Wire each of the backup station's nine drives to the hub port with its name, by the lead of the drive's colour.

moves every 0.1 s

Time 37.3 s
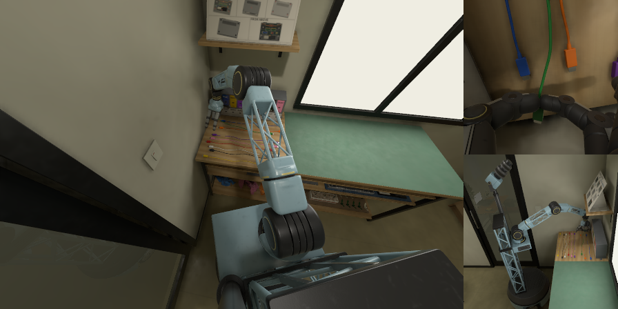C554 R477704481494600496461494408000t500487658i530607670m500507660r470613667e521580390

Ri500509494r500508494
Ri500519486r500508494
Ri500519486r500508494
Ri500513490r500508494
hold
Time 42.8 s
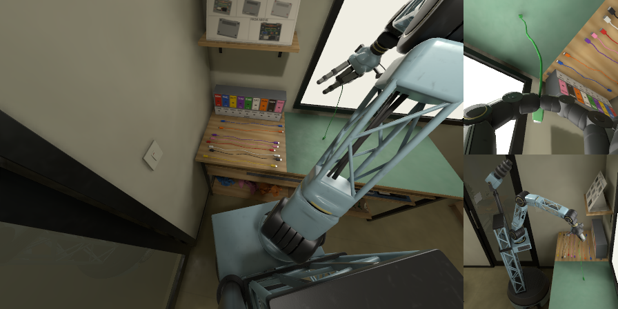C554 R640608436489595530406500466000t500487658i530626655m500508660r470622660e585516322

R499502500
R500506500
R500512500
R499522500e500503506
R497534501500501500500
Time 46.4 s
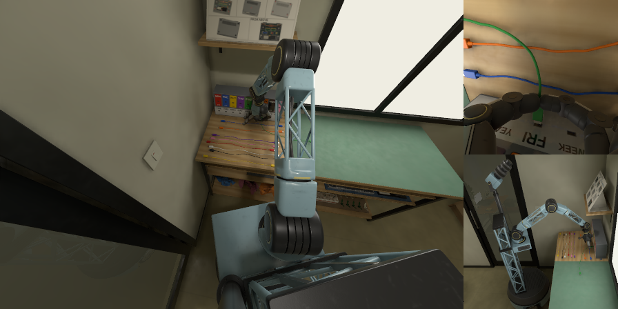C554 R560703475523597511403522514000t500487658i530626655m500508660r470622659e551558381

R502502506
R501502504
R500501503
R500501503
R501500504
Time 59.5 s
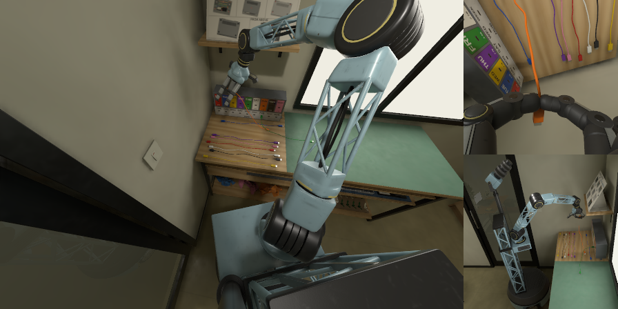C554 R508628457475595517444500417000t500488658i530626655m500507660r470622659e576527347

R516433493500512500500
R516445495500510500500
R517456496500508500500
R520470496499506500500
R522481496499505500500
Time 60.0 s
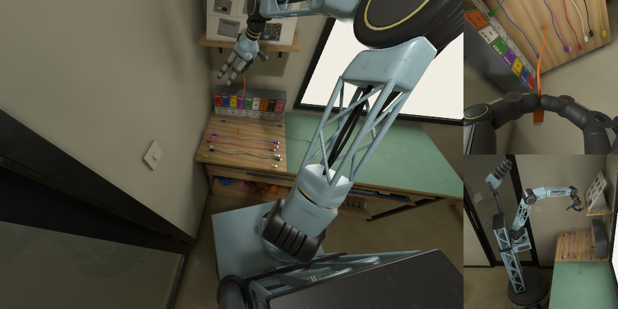C554 R517601454478595521431500428000t500488658i530626655m500507660r470622659e573517333

R525492497500504500500
R528498496500503500500e510497489
R534500496500503500500
R540500495500503500500
R545499494500503499500
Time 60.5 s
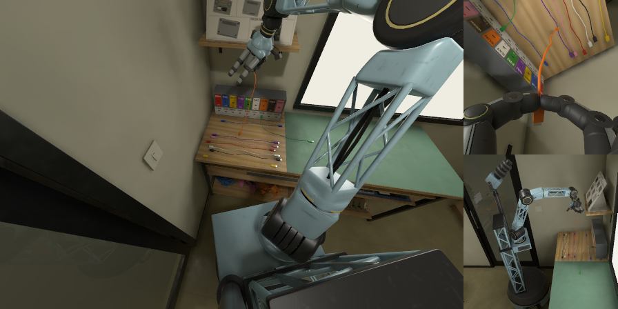C554 R532599452479595522427500432000t500488658i530626655m500507660r470622659e577515326

R550500493500504499500
R557500493499505500500
R562500493499505500500
R567499492500506500500
R570500491500506500500
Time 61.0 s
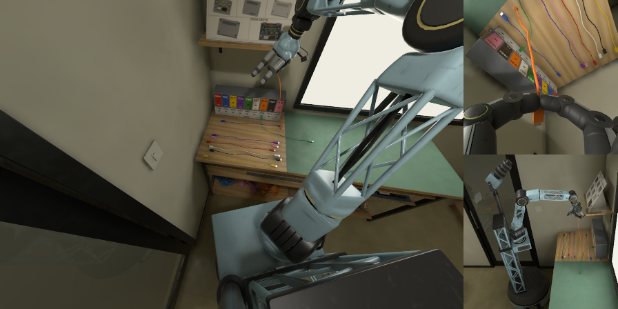C554 R561599448481595524421499438000t500488658i530626655m500507660r470622659e583514318

R573500490500506499500
R575500491500506499500
R575500491500507499500
R574499490500507500500e523507492
R574500490500506500500
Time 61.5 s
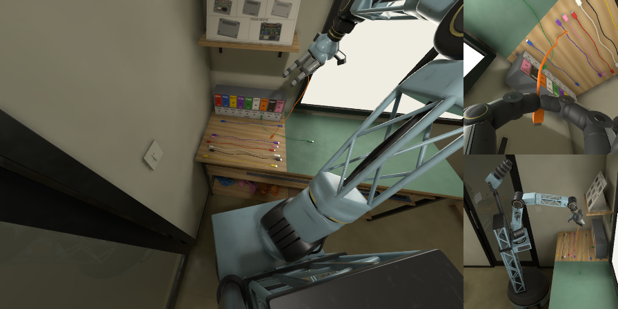C554 R599599443484595526415500448000t500488658i530626655m500507660r470622659e593515312

R575500491500506499500
R574500494499506499500
R571500499499506499500
R568501507500506500500
R562500514500505499500
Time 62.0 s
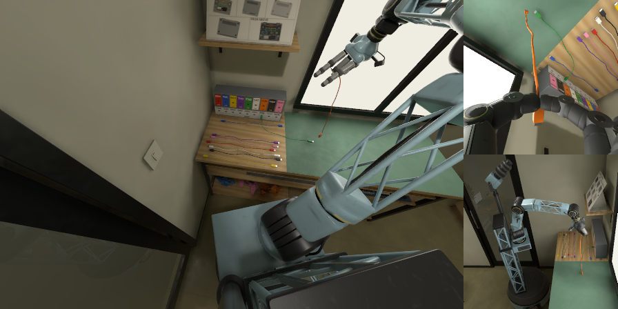C554 R636599441486595527410499456000t500488658i530626655m500507660r470622659e607523314

R554500520500505499500
R547500523500504499500
R541500523501504499500
R536500522501503499500
R529504520
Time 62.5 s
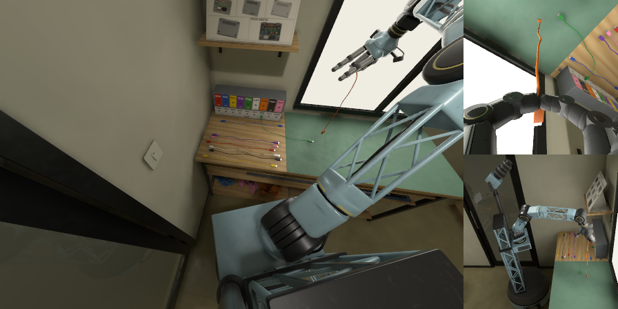C554 R660599451488595528407499462000t500488658i530626655m500507660r470622659e618537328

R526509517500502499500
R521512513500502499500
R516511510
R511510507501501499500
R508508505
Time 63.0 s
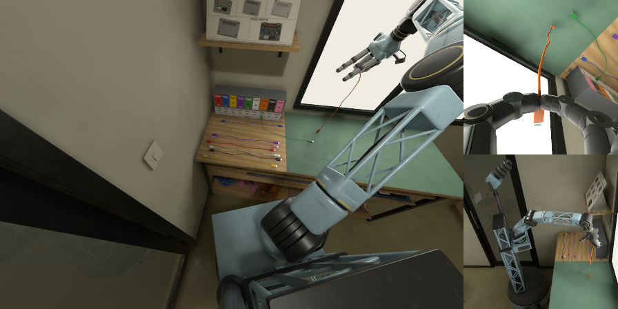C554 R671604457489595528407500464000t500488658i530626655m500507660r470623659e623547337

R503505502
R500503501
R500503500500501500500
R500504499
R499509500
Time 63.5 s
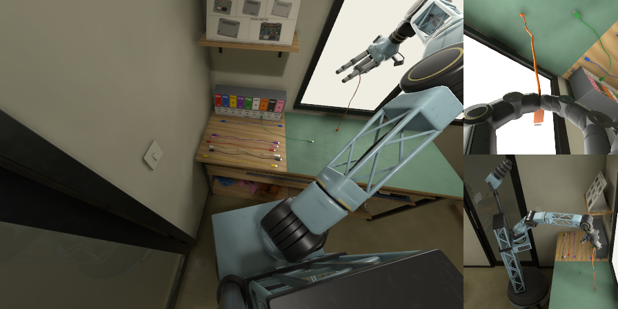C554 R672607458490595529406500466000t500488658i530626655m500507660r470623659e623548337

R499517500
R498529500
R493541499499501500500
R476548500498504501500e501496494
R458551501497507502500
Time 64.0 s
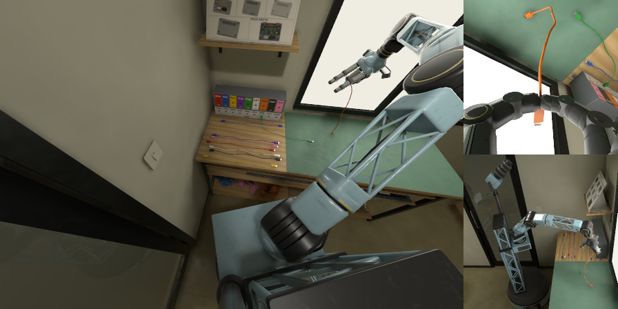C554 R668623458490596527405499468000t500488658i530626655m500507660r470623659e625548335

R447551500497508503500
R444551500496509503500
R444552500496509503500
R444553500496509503500
R444552500496509504500
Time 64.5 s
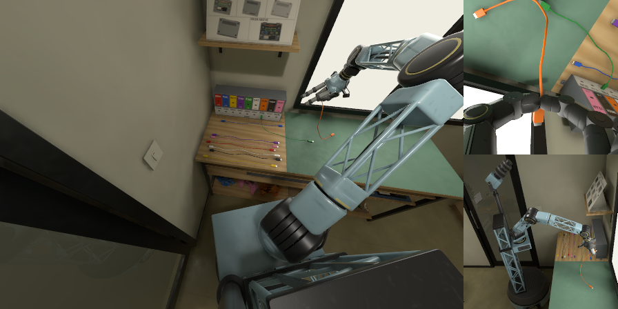C554 R640650458489597523402493483000t500488658i530626655m500507660r470623659e618543338

R444552500496509504500
R444553501496508504500
R444553500497508503500
R444552500497509504500
R444552500497509504500
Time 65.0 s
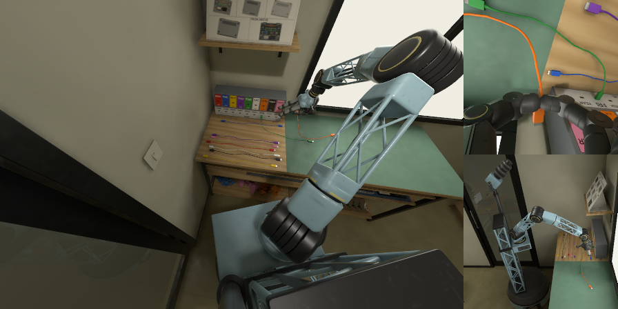C554 R611677459486597519401486500000t500488658i530626655m500507660r470623659e610546350

R447550500497508504500
R450546501497507503500
R458540502498506503500
R466535506499505503500
R481525513499503502500
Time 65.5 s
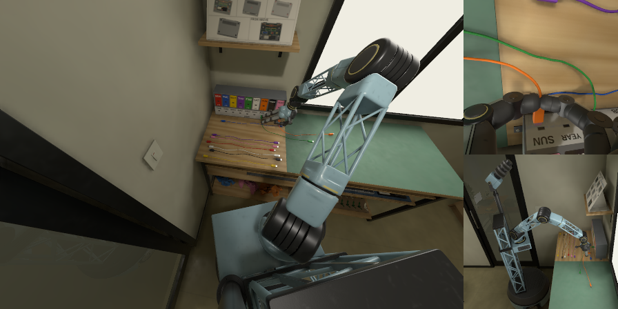C554 R588700460483597516403480513000t500488658i530626655m500507660r470623659e603555363

R494516520500502501500
R501508520
R503505513
R501501507
R500500502
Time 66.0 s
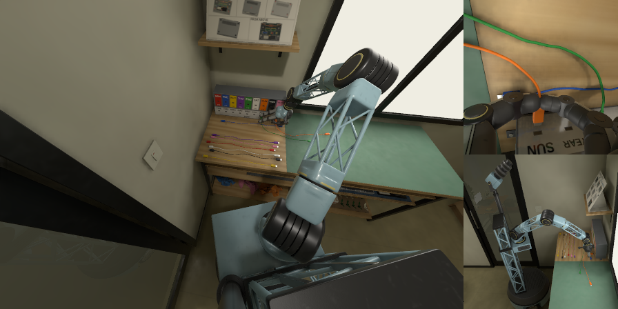C554 R587705467482597516403480515000t500488658i530626655m500507660r470623659e602562369

hold
hold
R500497504
R500494509
R500497510
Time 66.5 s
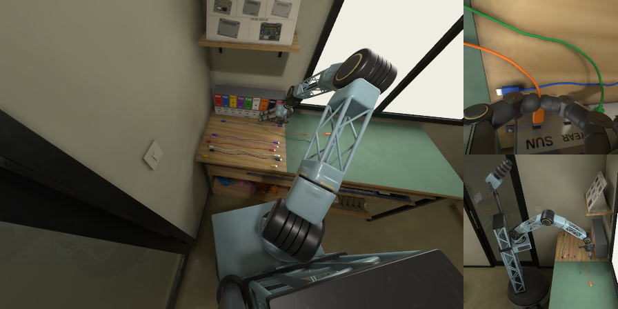C554 R587703470482597516403480514000t500488658i530626655m500507660r470623659e602562369

R501502507
R501504505
R501502505
R501500504
R501499504
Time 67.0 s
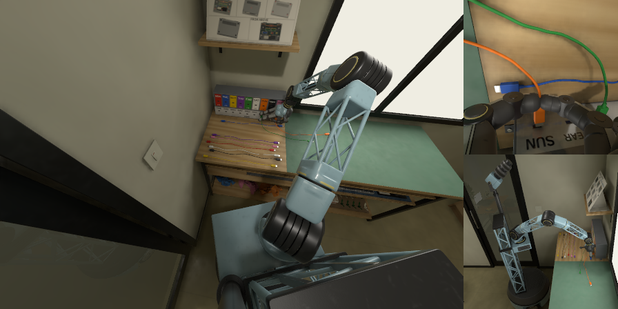C554 R587704472482597516403480514000t500488658i530626655m500507661r470623659e601565371

R501499504r500503497
R501498505
R501496506
R502493506
R501492507
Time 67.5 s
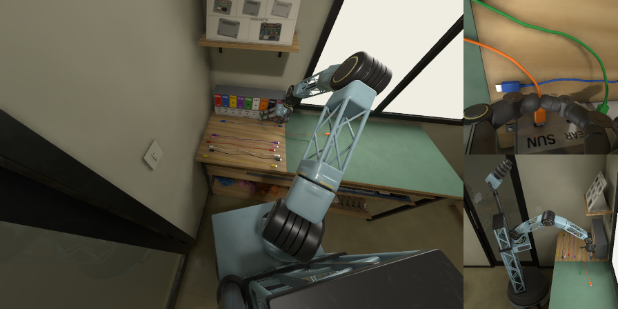C554 R588704472482597516403480515000t500488658i530626655m500508661r470623659e601565371

R502493508
R501494508
hold
hold
R500497508
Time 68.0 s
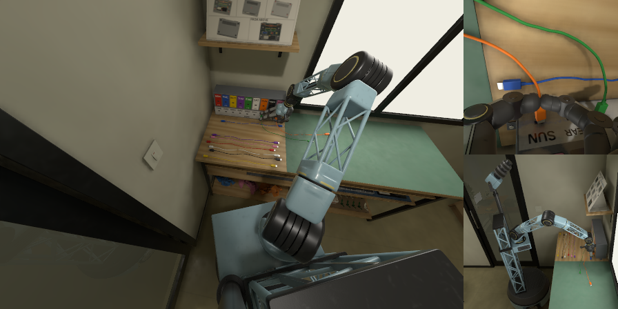C554 R588703472482597515403480515000t500488658i530626655m500508661r470623659e602564371

hold
R499497506
R499498503
R498499499
R498501494
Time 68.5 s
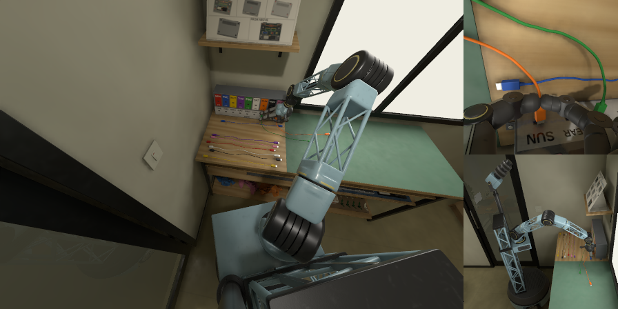C554 R587703472482597516403480515000t500488658i530626655m500508661r470623659e601564370

R498502490
R498503489
R498502492
R498502495
hold
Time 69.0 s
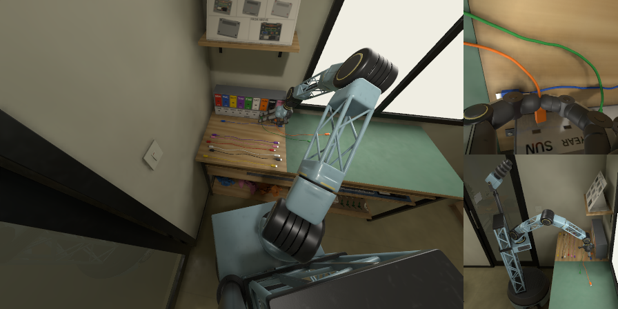C554 R587704468482597517403480514000t500488658i530626655m500508661r470623659e602562369

R500500499
hold
hold
R503498504500500505500
R506497508501500509500
R508499508501500508500
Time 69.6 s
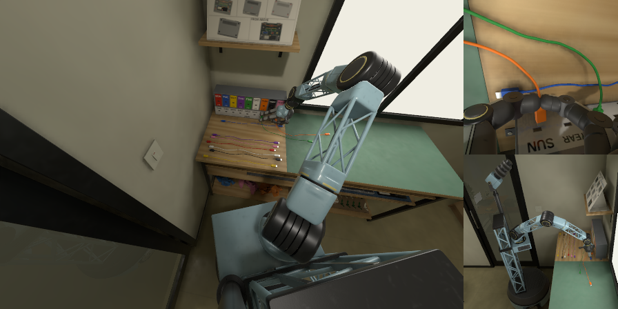C554 R588704469477596517405474515000t500488658i530626655m500508661r470623659e607565368

R504502507
R499503505
R500502505
R501500504
R500500503
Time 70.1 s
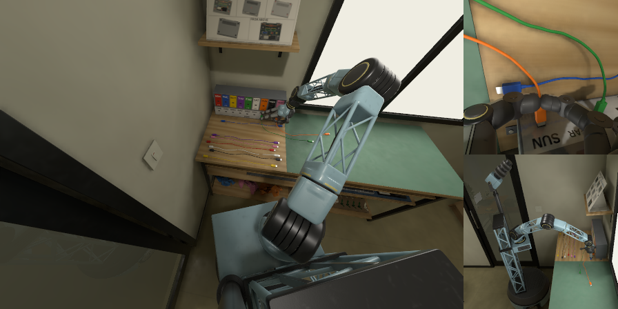C554 R589704472473595517405471514000t500488658i530626655m500508661r470623659e609568369

R500500503
hold
R500497503
R498494504
R498493505
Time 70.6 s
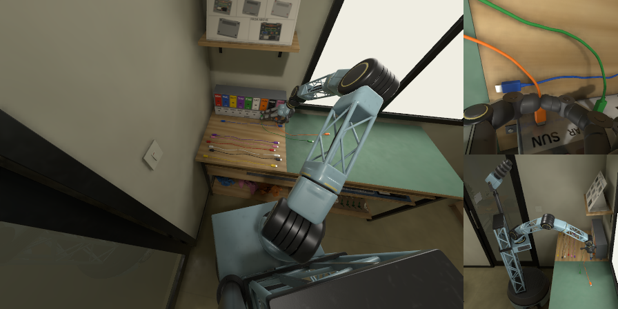C554 R588704473473595517405471514000t500488658i530626655m500508661r470623659e609568369

R498493505
R500495505501500500500
R500496505
hold
hold
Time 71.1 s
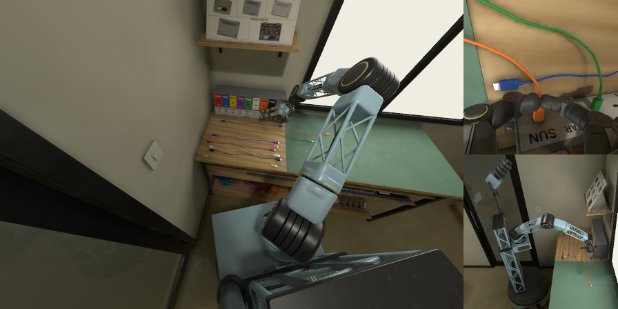C554 R588703473473595517405471514000t500488659i530626655m500508661r470623659e608568369

R501497506
R501497509
R502497510
R502497512
R502498512
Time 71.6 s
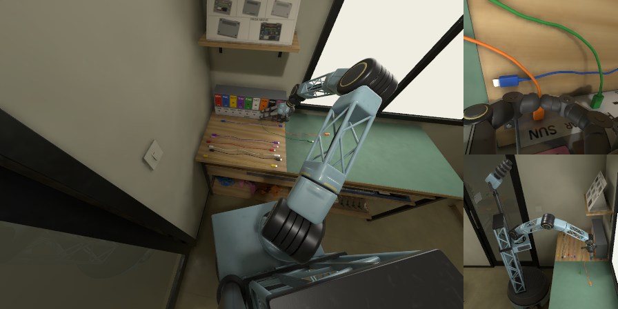C554 R588703475473595517405471514000t500488659i530626655m500508661r470623659e608569370

R501499512
hold
hold
R501499506
R500499501
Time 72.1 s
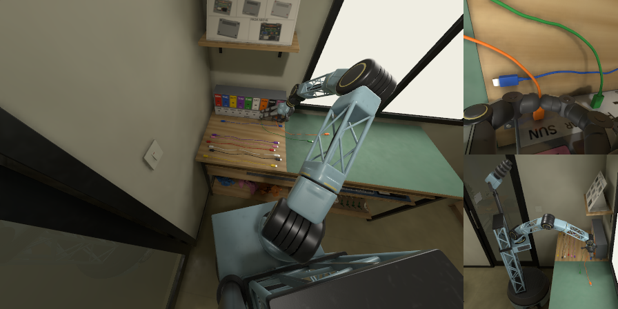C554 R588703475473595517405471514000t500487659i530626655m500508661r470623659e608569370

hold
R500500501
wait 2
R499500500t500499499i500499502m500504499
Rt500495499m500509499
R499500499t500491499m500512499
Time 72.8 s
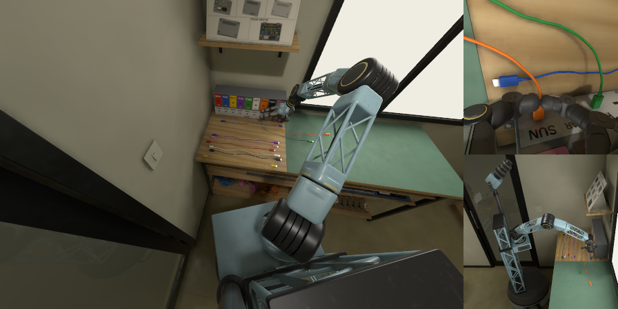C554 R588703474473595518405471514001t500486658i530626656m500510660r470623659e608568369

Rt500491499m500509500
Rm500503500
Rt500499500
R500498499
R499490494t500502501
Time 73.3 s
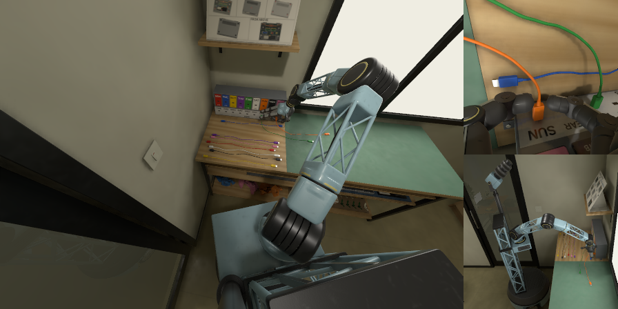C554 R588702474473595518405471514016t500479657i530625657m500518660r470623659e608568369

R495481488
R478478483498499497500
R459482483495499494500
R443489490493498492500e460481510
R439494497492498491500e459493517
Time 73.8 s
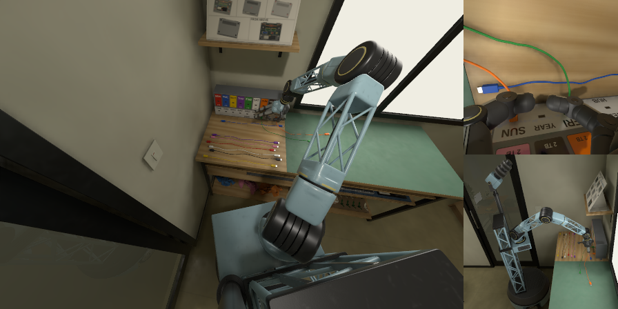C554 R574694467479597513404478514015t500480658i530625657m500518660r470623659e598556368

R440498502492499491500e452498521
R438499503492499491500e444499522
R437498502493499490500e441501521
R438498502493499490500
R436498503492499490500
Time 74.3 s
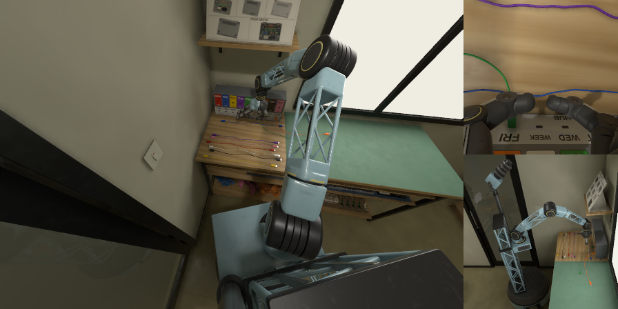C554 R544693468495600500401495514014t500480658i530625657m500518660r470623659e571557378

R433498502491500490500
R434500503492500490500
R441507505493500491500
R456513506495500493500
R477518507497500496500
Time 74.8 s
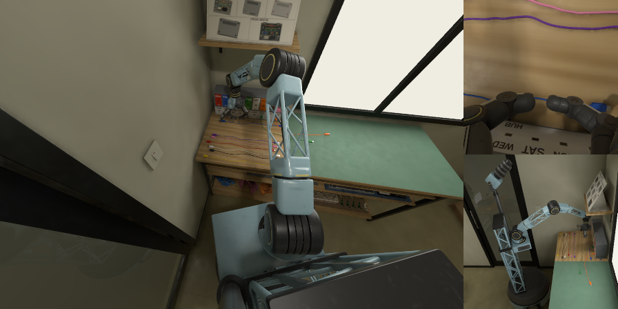C554 R514695470511598486402513513014t500480658i530625657m500518660r470623658e544568387

R494516505
R502510503
hold
hold
hold
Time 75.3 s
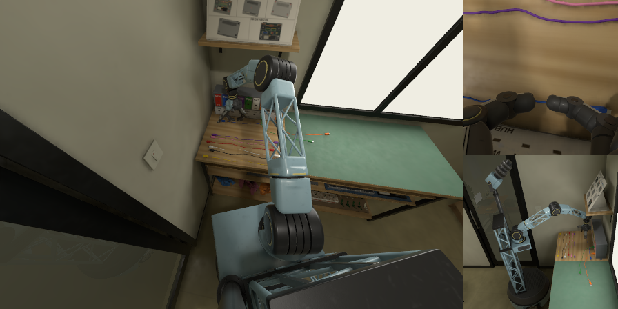C554 R513700472512598485402514513014t500480658i530625657m500518660r470623658e541573390

R507502502
R514503504501500500500
R524506507
R527507507
R520509507
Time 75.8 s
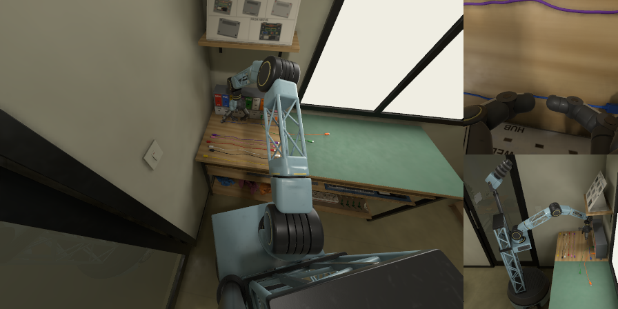C554 R521702474512598486402514513014t500480658i530625657m500518660r470623658e545574390

R509509505
R501506502
hold
R501500500
hold
hold
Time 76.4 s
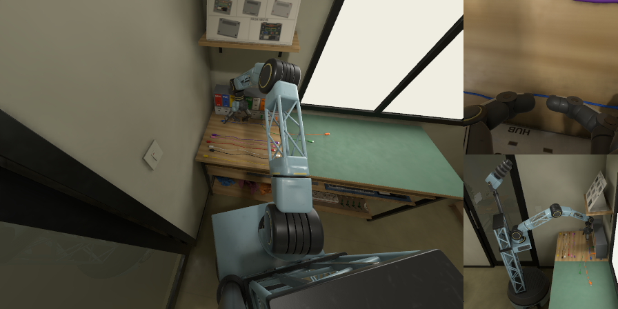C554 R523705475512598486402514513014t500480658i530625657m500518660r470623658e546576391

R500502500
R500504500
R500505500
R500504500
R500503500
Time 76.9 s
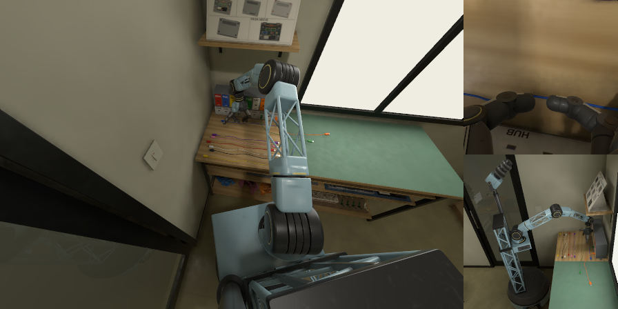C554 R523706475512598486402514513014t500480658i530625657m500518660r470623658e546577392

R500503500
R500503500
R500503500
R500504500
R500503500r500502498
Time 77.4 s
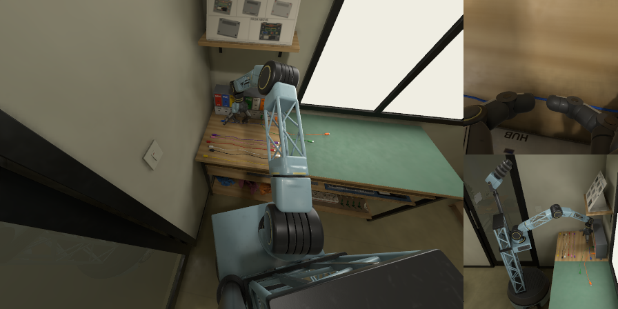C554 R523708475512598486402514513014t500480658i530625657m500518660r470624658e546578392

R500502500r500502498
R500500500r500502498
hold
Rr500503497
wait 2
Rr500504496
R500501500
R500503500
R500505497r500504495
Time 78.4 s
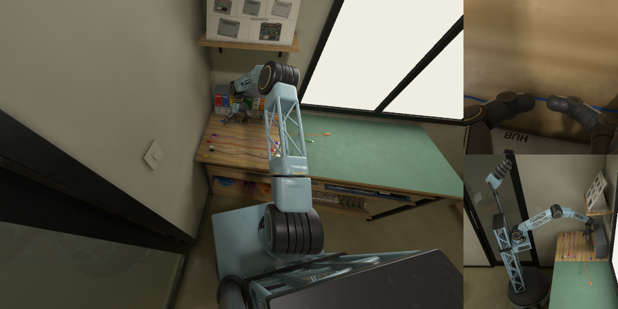C554 R523708476512598486402514513014t500480658i530625657m500518660r470624657e546578392

R499504492r500504495
R497503487
R497502485
R498502488
R500502493
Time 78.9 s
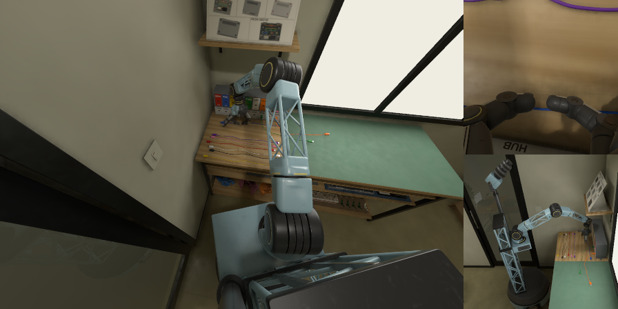C554 R522709471511599487402513514014t500480658i530625657m500518660r470626656e546574391

Rr500503496
Rr500504495
Rr500504494
R500497499r500505494
R499487499r500505493
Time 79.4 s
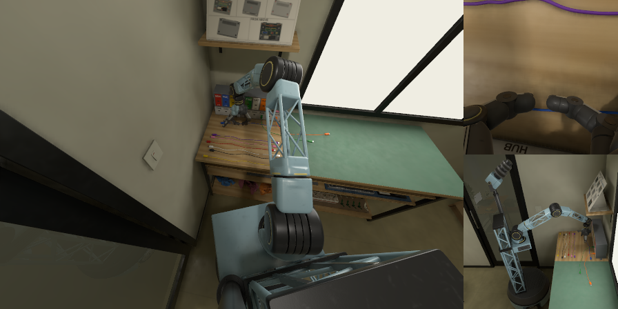C554 R522708470511598487402513514014t500480658i530625657m500518660r470627655e546574390

R497479500501493500500r500506492
R491480502503480501500r500502498
R486487503504469502500r500501500
R481494504504464503500r500500501
R482496505504463505500r500498502
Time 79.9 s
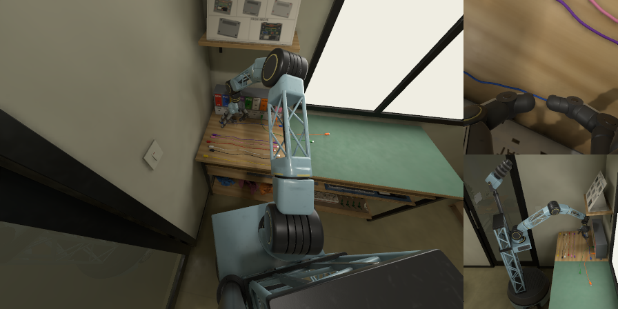C554 R516701472511599497405510472014t500480658i530625657m500518660r470627655e547567387

R483497505504462506500
R483497504503462506500
R482498504502463506500
R482497504501463506500
R483498505500463507500
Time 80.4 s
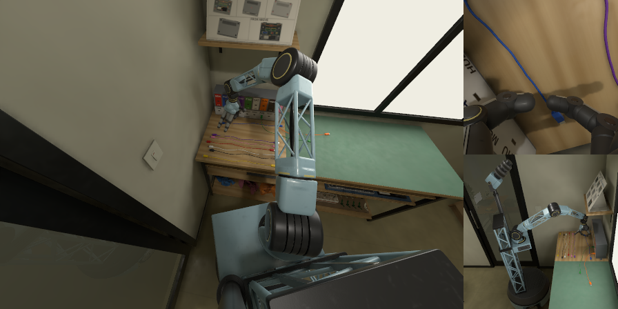C554 R507700474500600505442504418014t500480658i530625657m500518660r470625657e556568387

R483497505499463507500
R483498505498463507500e523525509
R484502504498466506500e518529511
R487514504498472505500
R490523503498480504500
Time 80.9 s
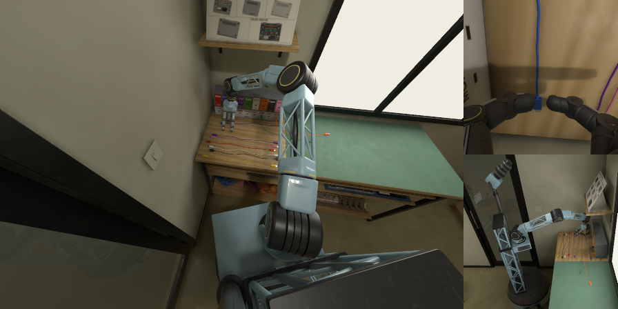C554 R499702476488599498496497400014t500480658i530625657m500518660r470625657e565581392

R495525501
R499518500
R501509499501500500500
R500502500
hold
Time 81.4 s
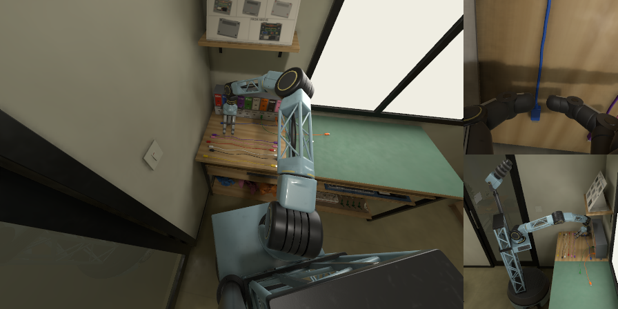C554 R498709477487599497501497400014t500480658i530625657m500518660r470625657e565587394

hold
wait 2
R499501500500501500500
R497502500500503500500
R495503501500504500500
R494503501500504500500
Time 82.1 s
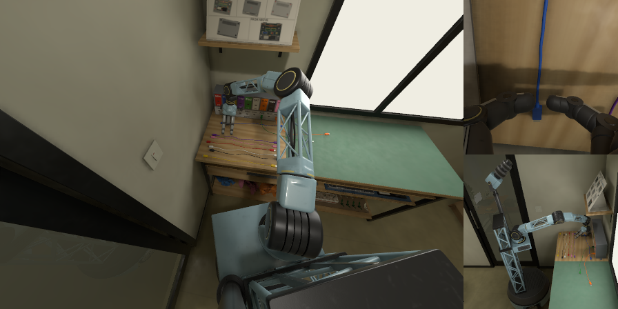C554 R497709477487599497497497400014t500480658i530625657m500518660r470625657e564587394

R495504501500503500500
R496504500500504500500
R496503500500504500500
R495503500500504500500
R495503501500503500500
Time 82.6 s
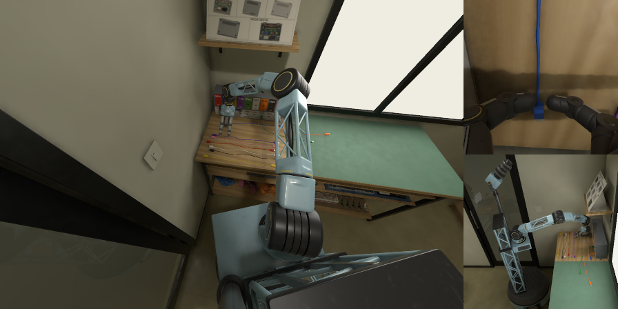C554 R494711477487599498491497400014t500480658i530625657m500518660r470625657e561588395

R496503501
R497502500
R497503500
R497503500
R497503500
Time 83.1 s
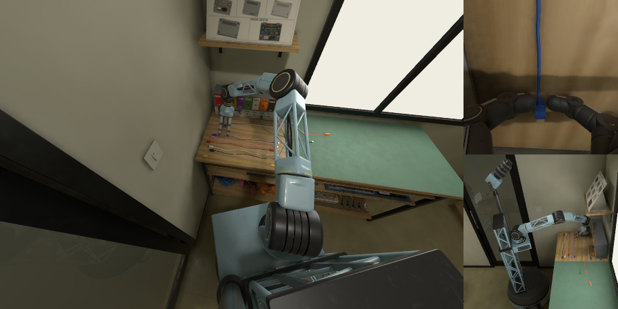C554 R493712478487599498490497401014t500481657i530625657m500518660r470625657e560589395

R501500499
hold
hold
Rt500499501
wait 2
R498500500
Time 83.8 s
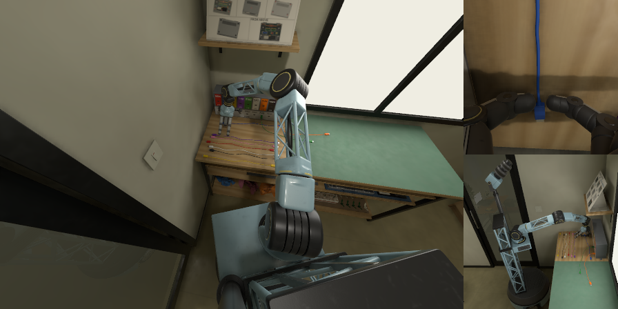C554 R493712477487599498490497401014t500481658i530625657m500518660r470625657e560589395

R497500500
hold
R499501500t500499501
hold
hold
Rt500503500m500497500
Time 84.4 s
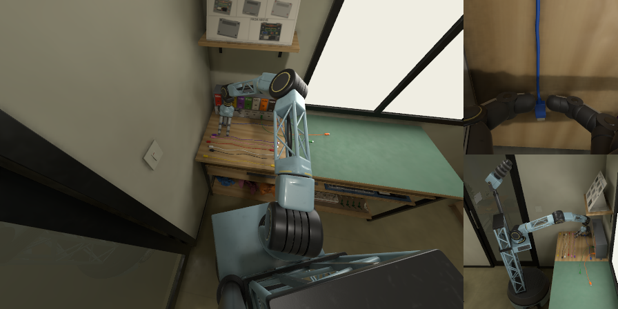C554 R492712477487599498490497401014t500481658i530625657m500518660r470625657e560589396

Rt500504500m500496500
Rt500504500m500496500
Rt500499500m500500501
Rt500506496i500497503m500487493r500498502
Rt500515490i500493506m500475483r500495505
